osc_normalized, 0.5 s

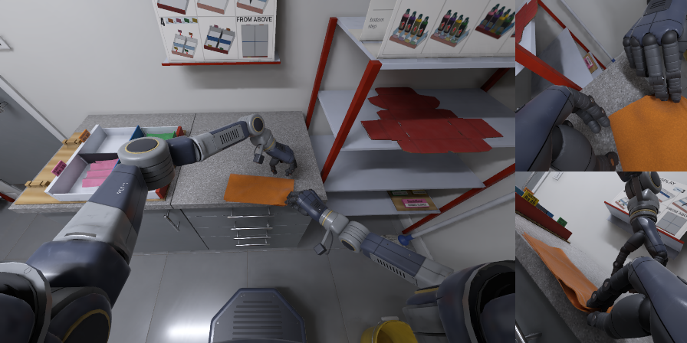R 452 -121 14, 50 46 -73, 54 49 68, 0, tips 15 37 126, 25 52 126, 8 52 127, -10 41 58, -21 40 52. L 559 -93 60, 0 -1 -100, 3 100 0, 31, tips 15 -24 125, 23 -70 125, 6 -70 125, -10 -40 66, -21 -39 60. Base. Head 0 52. Camera 109 -1 640, 61 0 -79, 0 -100 0

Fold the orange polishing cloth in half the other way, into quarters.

[0.000, 0.000, 0.000, 0.000, 0.000, 0.000, 1.00, 0.000, 0.000, 0.000, 0.000, 0.000, 0.000, 0.000, 0.000, 0.000, -0.003, 0.020, -0.015, -0.003, 0.009, -0.008, -0.071, -0.125, -0.061, 0.003, 0.005, -0.058, 0.35, 0.000, 0.000, 0.000, 0.000, 0.000, 0.000, 0.000, 0.000, 0.000, 0.000, 0.000, 0.000, 0.000, 0.000, 0.000, 0.000, 0.000, 0.000, 0.000, 0.000]
